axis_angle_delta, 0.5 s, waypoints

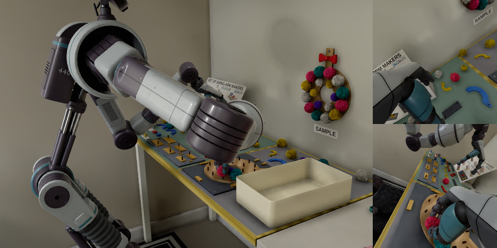R 446 -221 63, -1 0 -100, 26 97 0, 20, tips 21 39 153, 34 79 154, 9 79 154. L 641 173 151, 0 1 -100, -100 0 0, 119, tips 21 14 152, 30 -130 154, 6 -130 154. Base. Camera -213 -1272 620, 42 86 -29, 89 -45 -5

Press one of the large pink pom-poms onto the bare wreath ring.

right position: 0.0 0.0 -1.6; rotation: -0.01 0.98 0.18 0.1; gripper: 0.8; thumb: 0.4 2.2 -0.7; index: -0.2 -1.4 -0.5; middle: -0.1 -0.8 -0.3
left position: 0.0 0.0 0.0
base: 0.0 0.0 0.0
